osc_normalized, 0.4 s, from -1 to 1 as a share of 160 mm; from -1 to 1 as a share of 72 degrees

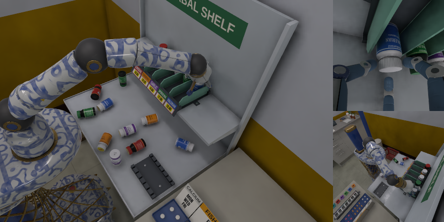R 755 -135 1064, 59 36 -72, -6 91 41, 44, tips 0 -32 145, 32 19 148, -18 11 147. Base. Camera 142 -658 1728, 42 50 -76, 81 -59 5

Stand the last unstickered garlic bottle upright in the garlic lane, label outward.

[0.000, 0.000, 0.000, 0.000, 0.000, 0.000, 0.32, 0.000, -0.020, 0.003, 0.000, 0.000, 0.000, 0.000, 0.000, 0.000, 0.000, 0.000, 0.000]
